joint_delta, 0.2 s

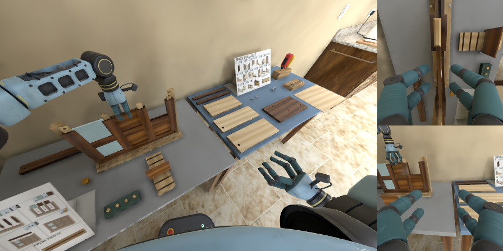R joints -44 120 -57 130 -102 -95 -107, 271 -341 1020, 89 44 -9, 44 -90 -7, 60, tips 19 -38 131, 19 38 131, -19 38 131, -19 -38 131. L joints 100 34 -102 72 99 -87 55, 577 210 1062, 2 1 -100, -95 -31 -2, 35, tips 19 26 131, 19 -26 131, -19 -25 131, -19 25 131. Torso joints 769. Base. Camera 129 -13 1464, 63 -10 -77, -16 -99 0

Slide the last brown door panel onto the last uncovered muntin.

R500500500500500500500501t500499501i500500500m500501500r500499500 L505499503498502494500501t500500500i500500500m500499500r500500500 B500500500
